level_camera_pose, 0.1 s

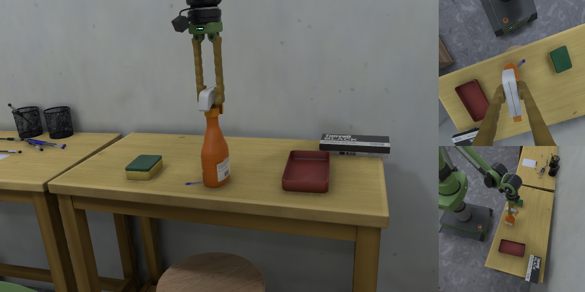R -32 190 864, 0 100 0, -90 0 45, 23. Camera 1151, -2 33 94, 100 7 0
R492547466500600500410500545023

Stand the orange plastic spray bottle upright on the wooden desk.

R492546466500600500410500545000
